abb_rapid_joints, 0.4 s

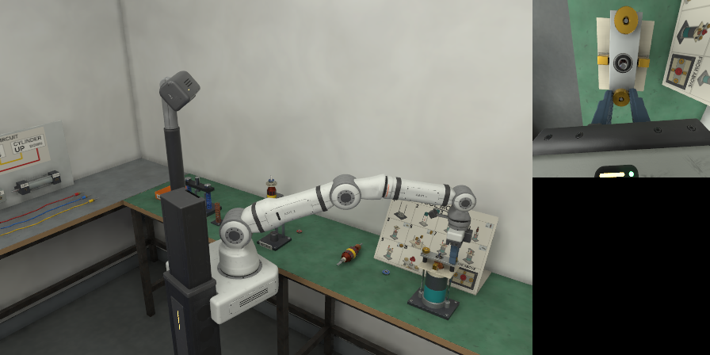R joints 48 62 35 0 83 24, 561 -549 1015, 0 0 -100, 95 32 0, 24. Torso joints 528. Base. Camera -795 -1213 1899, 59 71 -38, 77 -64 -3
MoveAbsJ [47.6,62.4,35.1,0.0,82.7,24.0], vmax, fine, tool0;
g_MoveTo 24.1;
Set_torso [528.2];
Set_base [0.0,0.0,0.0];

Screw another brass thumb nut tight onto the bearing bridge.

MoveAbsJ [47.6,62.0,35.9,0.1,82.0,41.9], vmax, fine, tool0;
g_MoveTo 0.0;
Set_base [-0.1,0.0,0.0];
